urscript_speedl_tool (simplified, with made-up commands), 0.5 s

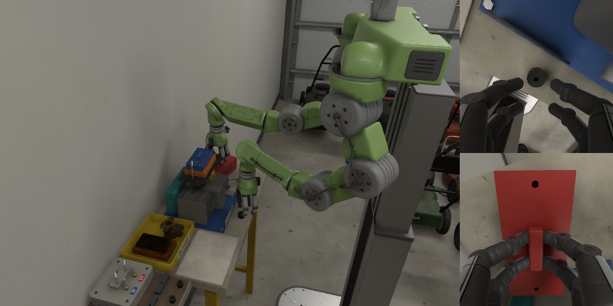R -53 835 1325, 0 100 0, 85 0 -53, 11, tips 19 -14 146, 18 13 146, -18 13 146, -18 -15 146. L 66 873 1048, 1 100 0, -24 0 97, 33, tips 18 25 146, 18 -24 146, -18 -25 147, -18 25 146. Base. Camera 1771, 0 51 86, 100 0 0

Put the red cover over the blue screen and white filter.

right: speedl(in_tool([-0.002, -0.008, -0.148, 0.00, 0.00, -0.10]), a=5)
right: rq_move(255)
right: set_thumb([0.000, 0.000, 0.000])
right: set_index([0.000, 0.000, 0.000])
right: set_middle([0.000, 0.000, 0.000])
right: set_ring([0.000, 0.000, 0.000])
left: speedl(in_tool([0.000, 0.000, 0.000, 0.00, 0.00, 0.00]), a=5)
left: rq_move(187)
left: set_thumb([0.000, 0.000, 0.000])
left: set_index([0.000, 0.000, 0.000])
left: set_middle([0.000, 0.000, 0.000])
left: set_ring([0.000, 0.000, 0.000])
set_base([0.000, 0.000, 0.000])
